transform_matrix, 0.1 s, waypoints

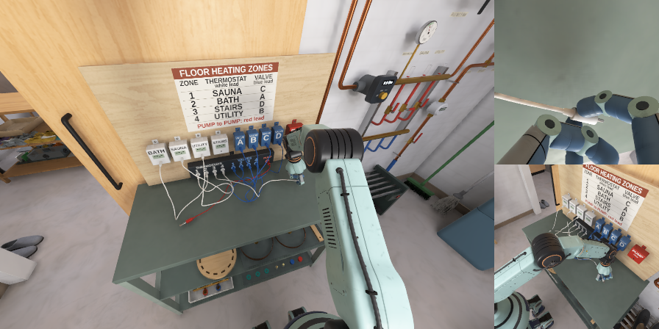R 544 -237 38, -14 -24 -96, -48 -83 28, 18, tips 0 28 100, 12 3 133, -11 3 133. Base. Camera 54 186 685, 72 -21 -66, -28 -96 0
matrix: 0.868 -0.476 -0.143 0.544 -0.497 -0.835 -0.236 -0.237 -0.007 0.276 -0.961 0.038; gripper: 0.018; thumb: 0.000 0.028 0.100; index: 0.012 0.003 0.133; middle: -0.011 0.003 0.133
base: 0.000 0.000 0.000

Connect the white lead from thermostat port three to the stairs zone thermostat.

matrix: 0.928 -0.355 -0.111 0.505 -0.372 -0.891 -0.262 -0.239 -0.005 0.284 -0.959 0.045; gripper: 0.005; index: 0.002 0.001 0.129; middle: -0.001 0.002 0.127
